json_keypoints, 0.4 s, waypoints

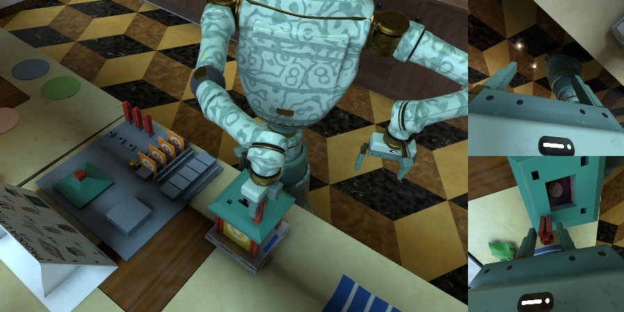R 580 -13 247, 0 1 -100, -91 41 0, 40. L 348 296 218, -1 -1 -100, 0 -100 1, 110. Base. Camera 1108 12 1009, -66 -12 -74, -23 97 5
{"right": {"points": [579.8, -13.4, 367.4, 606.9, -24.9, 247.3, 552.5, -0.4, 247.5]}, "left": {"points": [349.2, 297.3, 337.8, 348.2, 231.3, 218.3, 348.1, 361.3, 217.3]}, "base": [0.0, 0.0, 0.000]}

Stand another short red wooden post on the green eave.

{"right": {"points": [570.9, -27.2, 453.3, 598.1, -38.7, 333.2, 543.7, -14.1, 333.4]}, "left": {"points": [349.1, 297.2, 337.9, 348.1, 231.3, 218.4, 348.0, 361.3, 217.4]}}
